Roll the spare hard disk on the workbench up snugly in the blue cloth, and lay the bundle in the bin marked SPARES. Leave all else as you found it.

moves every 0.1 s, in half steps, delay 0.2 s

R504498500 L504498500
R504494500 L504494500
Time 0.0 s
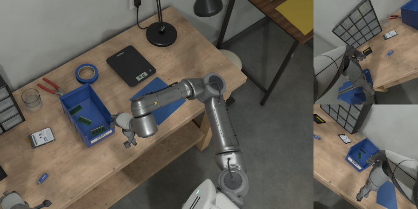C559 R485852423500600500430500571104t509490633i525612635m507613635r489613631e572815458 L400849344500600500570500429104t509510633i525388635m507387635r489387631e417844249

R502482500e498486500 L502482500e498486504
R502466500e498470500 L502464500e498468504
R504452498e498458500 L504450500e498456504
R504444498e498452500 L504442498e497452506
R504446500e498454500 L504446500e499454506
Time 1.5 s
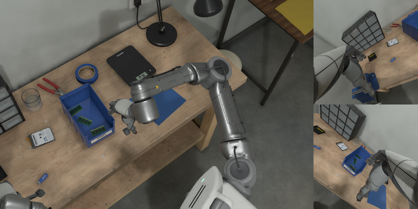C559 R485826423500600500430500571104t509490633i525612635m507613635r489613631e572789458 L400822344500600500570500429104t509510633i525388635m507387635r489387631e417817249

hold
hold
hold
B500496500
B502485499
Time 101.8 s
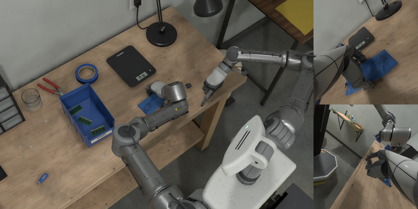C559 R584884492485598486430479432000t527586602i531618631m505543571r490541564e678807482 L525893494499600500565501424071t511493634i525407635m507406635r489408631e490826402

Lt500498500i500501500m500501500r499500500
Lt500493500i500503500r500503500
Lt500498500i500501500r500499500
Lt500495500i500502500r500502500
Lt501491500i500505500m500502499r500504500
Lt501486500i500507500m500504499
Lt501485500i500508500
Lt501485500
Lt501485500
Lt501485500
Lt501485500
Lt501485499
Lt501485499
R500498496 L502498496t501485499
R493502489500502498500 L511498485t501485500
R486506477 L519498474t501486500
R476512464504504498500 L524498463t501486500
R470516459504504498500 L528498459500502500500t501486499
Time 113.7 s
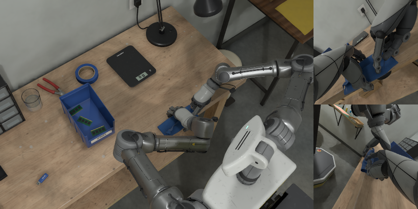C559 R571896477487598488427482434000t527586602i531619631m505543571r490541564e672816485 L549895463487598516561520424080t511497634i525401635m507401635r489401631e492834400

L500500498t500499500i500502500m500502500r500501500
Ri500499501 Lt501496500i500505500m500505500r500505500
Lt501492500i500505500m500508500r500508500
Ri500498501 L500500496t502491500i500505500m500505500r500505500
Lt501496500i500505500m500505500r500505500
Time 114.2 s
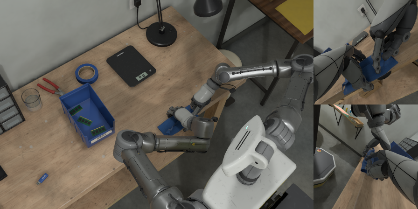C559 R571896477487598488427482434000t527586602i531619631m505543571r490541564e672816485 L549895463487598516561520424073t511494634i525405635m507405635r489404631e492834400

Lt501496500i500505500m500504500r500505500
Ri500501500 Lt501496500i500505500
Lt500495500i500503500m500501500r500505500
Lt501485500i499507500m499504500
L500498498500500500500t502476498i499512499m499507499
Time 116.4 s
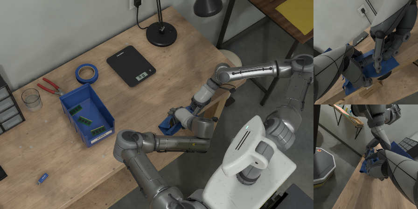C559 R571896477487598488427482434000t527586602i531619632m505543571r490541564e672816485 L549895463487598516561521424049t513483634i525418635m506417635r489417632e492834400

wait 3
Lt500499500
Lt500502501i500496501m500497501r500496500
Lt499506501i500492501m500493501r500492500
Lt499506500i500491500m500491500r500491500
L500502498t499504499m500491500
L500500498t500502499m500494500
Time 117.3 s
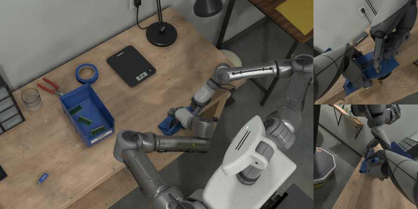C559 R571896477487598488427482434000t527586602i531619632m505543571r490541564e672816485 L549895463487598516561521424063t512489634i525410636m506411635r489410632e492834400

L500498496502500500500
L500498496502500502500
L502500496504500504500m500501500
L502500498504500504500m500502500
L502500496504500504500t500499500
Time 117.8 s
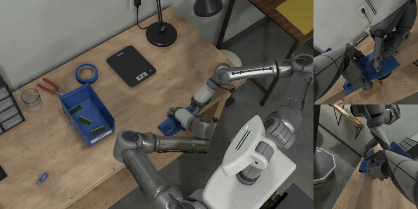C559 R571896477487598488427482434000t527586602i531619632m505543571r490541564e672816485 L549895463486597517561522424069t512492633i525407635m506406635r489407632e492834400

L500500496506500503500
L500500496506500503500t500498501
L500502496506500503500e507496505
L502500498504500504500e507496505
L502498498i500501500r500501500
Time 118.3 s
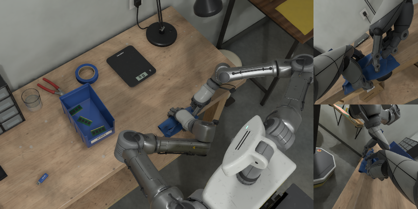C559 R571896477487598488427482434000t527586602i531619632m505543571r490541564e672816485 L549896463483596522560528425068t512491634i525407635m506407635r489407632e493835401

Lt500495500i500503500m500501500r500504500
Lt500493500i500505500m500502500r500506500
Lt500493499
Lt500494499m500502500
Lt500495500r500503500
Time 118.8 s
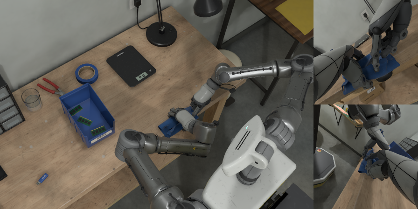C559 R571896477487598488427482434000t527586602i531619632m505543571r490541564e672816485 L549896463482596523560529425065t512490634i525410635m506409635r489411632e494835401

Lr500504500
Lt500496500
Lt500497500i500502500
Li500501500
hold
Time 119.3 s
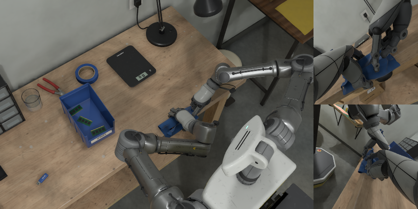C559 R571896477487598488427482434000t527586602i531619632m505543571r490541564e672816485 L549896463482596523560529425064t512490634i525410635m506409635r489414632e494835401

Lt500498500
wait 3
Lt500499500i500500501m501500500
Lt500502500i500496500m500497500r500496500
Lt499506500i500492500m500492500r500488500
Lt499508500i500490500m500490500r500485500
Lt499507500
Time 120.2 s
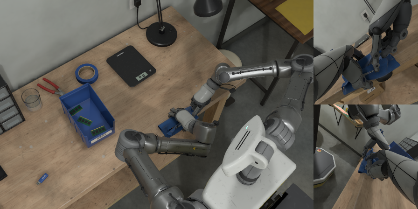C559 R571896477487598488427482434000t527586602i531619632m505543571r490541564e672816485 L549896463482596523560529425068t512492634i525408636m507407635r489411632e494835401

Ri500500499
Lt500501500i500499500
hold
Ri499499500
R500496498
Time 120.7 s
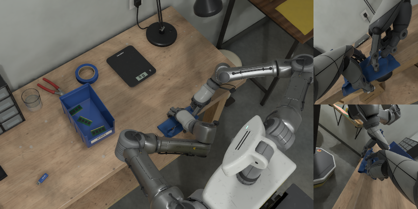C559 R571896477487598488427482434000t527586602i531619630m505543571r490541564e672816485 L549896463482596523560529425085t510500634i525399636m507399635r489398632e494835401

R500492498
R498492500 L500496498498500498500
R500490500i500500501 L498494498496500496500
R504482502 L498494500496500496500
R510474503 L498494500494500497500
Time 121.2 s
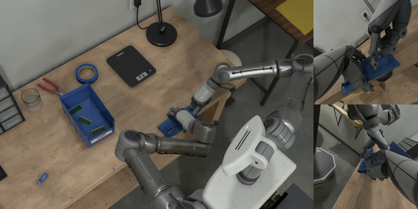C559 R571895477487598488427482434000t527586602i531619630m505543571r490541564e672816485 L549896463483596521560528425085t510500634i525399636m507399635r489398632e493834401

R517468506 L500492500493500495500
R523468512 L502490502493500493500
R534472523 L504492502493500493500
R541478528 L504494502493500495500
R539486524 L504494502494500497500
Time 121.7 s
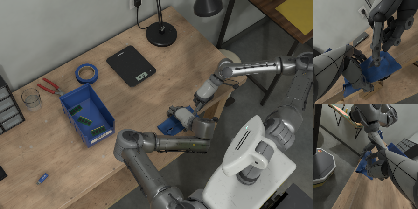C559 R575888480487598489427483434000t527586602i531619631m505543571r490541564e677809483 L550894464488598516561520424085t510500634i525399636m507399635r489398632e492834400

R530490517 L502494502496500498500
R515494509 L500496500498500498500
hold
hold
hold
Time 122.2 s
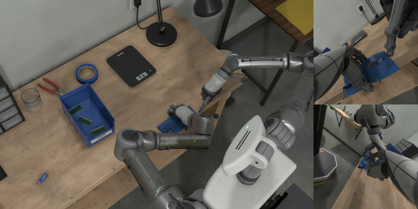C559 R583885485487598488427482434000t527586602i531619631m505543571r490541564e679806482 L550893464490599512562515423085t510500634i525399636m507399635r489398632e492833400

L500482496498500496500
R498498496 L497464494493500493500e488476501
R484496498 L486456485489500491500
R468496497 L476456478489500493500
R450498499 L467470473491500495500
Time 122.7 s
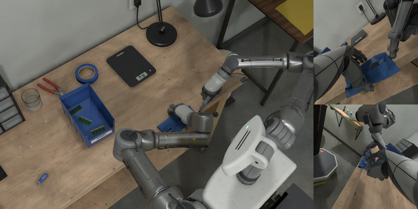C559 R582885485487598488427482434000t527586602i531619631m505543571r490541564e679806482 L550889464494599509562511422085t510500634i525399636m507399635r489398632e489830400

R437498496e458532524 L469482473494500497500
R436502488e454530525 L480494480
R444506482
R458510478
R469510477
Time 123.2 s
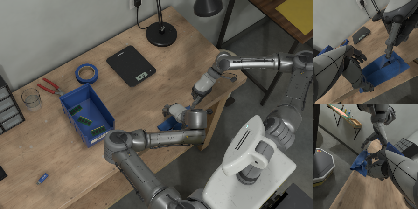C559 R568886484488598488427483434000t527586602i531619631m505543571r490541564e669814487 L544884458497600503562504422085t510500634i525399636m507399635r489398632e482828396

R482506484
hold
hold
hold
R500510496 Lm500502500r500501500
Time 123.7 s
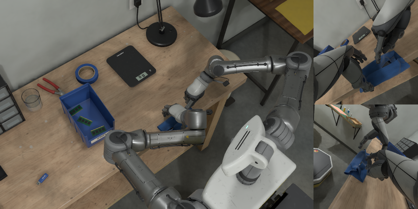C559 R563888481487598488427483434000t527586602i531619631m505543571r490541564e666816488 L544884458497600503562504422085t510500634i525399636m507399635r489398632e482828396

R500522496 Lt501496500i500504500m500505500r500504500
R502526498 Lt501493500i500507500m500508500r500507500
R506522501 Lt502490500i500510500m500510500r500509500
R513512507 Lt502490500i500510500m500511500r500510500
R519504510 Lt502490500i500510500m500511500r500511500
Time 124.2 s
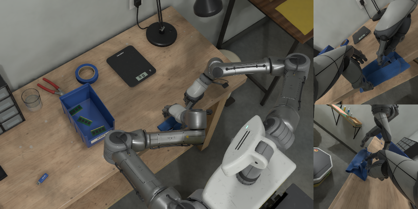C559 R563893481487598488427482434000t527586602i531619631m505543571r490541564e666819488 L544884458497600503562504422070t511493634i525406636m507407635r489406632e482828396

R522498514 Lt501491500i500504500m500505500r500505500
R522498514 Lt500497500i500504500m500503500r500504500
R520498514 Lt500497500i500504500r500503500
R522500514 Lt500499500i500503500
R520502514 Lt500493499i500504499m500503499
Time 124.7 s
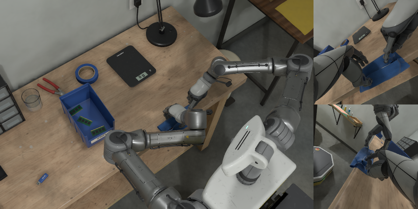C559 R568894485487598488427482434000t527586602i531619631m505543571r490541564e669818487 L544884458497600503562504422049t513482634i525417636m507417635r489416632e482828396

R520504514 Lt500501500i500501500m500501500
R518504516 Lt500501500
R520504516 Lt500502500i500499500
R520502514e502494500
R522496516
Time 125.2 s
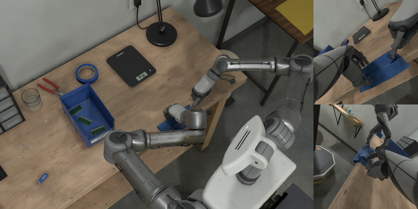C559 R573895490487598488427482434000t527586602i531619631m505543571r490541564e671818486 L544884458497600503562504422046t513481634i525419636m507419635r489418632e482828396

R521476512
R523458508
R530450499
R537454488
R538466480
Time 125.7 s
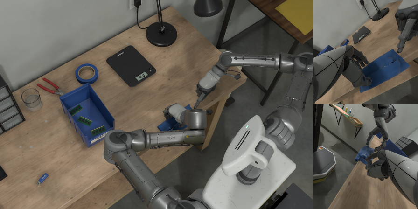C559 R579889493487598489427483434000t527586602i531619631m505543571r490541564e675811484 L544884458497600503562504422046t514480634i525419635m507419635r489418632e482828396

R532480481
R519492486
hold
R500498498
hold
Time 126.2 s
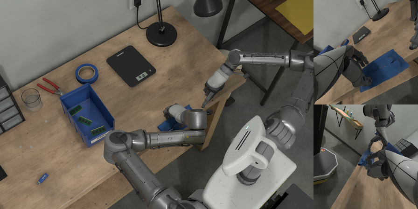C559 R586884490487598489427482434000t527586602i531619631m505543571r490541564e680804481 L544884458497600503562504422046t514480634i525419635m507419635r489418632e482828396

hold
hold
L513504507
L524512516
L524518518
L517522510502500498500
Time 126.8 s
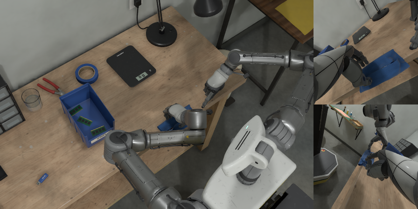C559 R586884490487598488427483434000t527586602i531619631m505543571r490541564e680804481 L546885460497600503562504422046t514480634i525419635m507419635r489418632e485829398

L508522503
L502518498e506506501
L500510496
L500502498500500500500
hold
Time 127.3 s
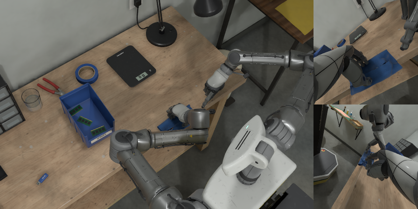C559 R586884490487598488427483434000t527586602i531619631m505543571r490541564e680804481 L549890462498600503563504422046t514481634i525419635m507419635r489418632e487831398

Lm500499500
Lt500499500i500501500m500501500r500503500
L500500496t501495500i500505500m500505500r500506500
Lt501492500i500508500m500509500r500509500
Lt502489500i500510500m500510500r500510500
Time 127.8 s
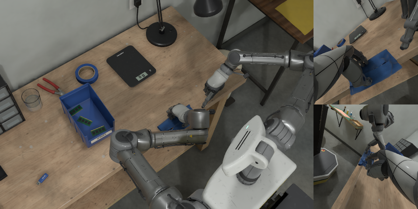C559 R586884490487598488427482434000t527586602i531619631m505543571r490541564e680804481 L549890462498600503563504422043t514480634i525420635m507420635r489421632e487831398

Lt502490500m500505500r500506499
Lt501493501i500505500m500505500r500505499
Lt500498500i500504500m500504500
Lt500497500
Lt501493498i499505499m500502499r500504500
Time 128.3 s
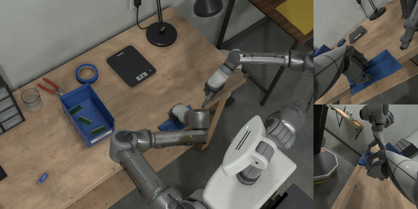C559 R586884490487598488427482434000t527586602i531619631m505543571r490541564e680804481 L549890462498600503563504422021t515469634i525431635m506432635r489432631e487831398

Lt501485496i499508498m500503499r500505500
Lt502483495i499510497m500504499r500505500
Lt501489497i499506498
Lt500494498i500502499r500502500
Lt499498499i500501500
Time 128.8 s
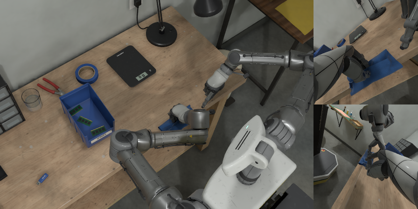C559 R586884490487598488427482434000t527586602i531619631m505543571r490541564e680804481 L549890462498600503563504422006t517459632i524439634m507435635r489438631e487831398

Lt499500500i500499501m500501500r500501500
Lt499501501
Lt499502501i500499501r500501500
hold
Lr500502500
Lm500501500
Lt500501500i501498500
hold
